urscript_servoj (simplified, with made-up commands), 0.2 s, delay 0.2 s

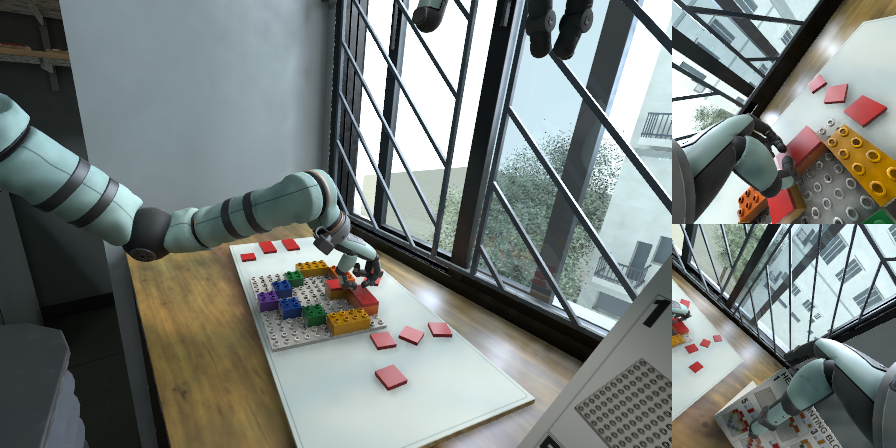R joints 129 79 -79 118 -119 102 -143, 472 -171 401, 0 0 -100, 100 0 0, 81, tips 13 -10 103, 18 89 104, 3 90 105. L joints 46 23 -23 93 47 -98 59, 604 135 43, 0 1 -100, -99 10 0, 2, tips 15 -29 89, 15 -50 90, 6 -37 55. Torso joints 187. Camera 296 -316 356, 46 82 -33, 88 -48 5
right: servoj([2.2430, 1.3721, -1.3735, 2.0621, -2.0801, 1.7770, -2.4904])
right: rq_move(0)
right: set_thumb([0.013, -0.010, 0.103])
right: set_index([0.018, 0.089, 0.104])
right: set_middle([0.003, 0.090, 0.105])
left: servoj([0.8088, 0.4003, -0.3984, 1.6165, 0.8199, -1.7028, 1.0368])
left: rq_move(249)
left: set_thumb([0.015, -0.029, 0.089])
left: set_index([0.015, -0.050, 0.090])
left: set_middle([0.006, -0.037, 0.055])
set_torso([0.187])

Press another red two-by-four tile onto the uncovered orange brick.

right: servoj([2.2415, 1.3724, -1.3736, 2.0635, -2.0803, 1.7759, -2.4889])
left: servoj([0.6916, 0.5526, -0.2859, 1.7362, 0.9441, -1.6938, 0.9418])
left: rq_move(177)
left: set_thumb([0.013, -0.013, 0.091])
left: set_index([0.013, -0.066, 0.091])
left: set_middle([0.006, -0.037, 0.061])
